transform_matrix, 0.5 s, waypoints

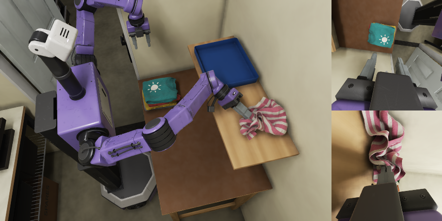R 697 -253 408, 54 -72 -42, 26 -34 91, 2. L 366 205 502, 0 0 -100, -99 11 0, 51. Base. Camera 315 -627 1223, 7 52 -85, 96 -27 -8
right matrix: 0.798 0.258 0.545 0.697 0.603 -0.337 -0.723 -0.253 -0.003 0.905 -0.424 0.408; gripper: 0.002
left matrix: -0.105 -0.994 -0.001 0.366 -0.994 0.105 -0.003 0.205 0.003 0.001 -1.000 0.502; gripper: 0.051
base: 0.000 0.000 0.000

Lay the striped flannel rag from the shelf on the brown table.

right matrix: 0.784 0.291 0.548 0.678 0.620 -0.387 -0.682 -0.238 0.013 0.875 -0.484 0.439; gripper: 0.000
left matrix: -0.099 -0.995 0.002 0.366 -0.995 0.099 -0.006 0.205 0.005 -0.002 -1.000 0.502
